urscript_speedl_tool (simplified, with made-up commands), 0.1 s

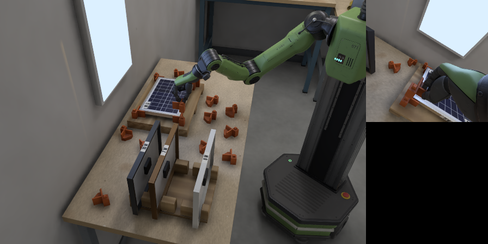R -8 822 1137, -6 99 -9, -97 -4 22, 2, tips 15 40 125, 24 57 125, 6 56 125, -10 43 56. Base. Camera 972, 0 64 77, 100 0 0

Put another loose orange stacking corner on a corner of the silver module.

speedl(in_tool([-0.011, 0.008, 0.088, 0.00, 0.00, 0.00]), a=5)
rq_move(255)
set_thumb([0.000, 0.000, 0.000])
set_index([0.000, 0.000, 0.000])
set_middle([0.000, 0.000, 0.000])
set_ring([0.000, 0.000, 0.000])
set_base([0.000, 0.000, 0.00])
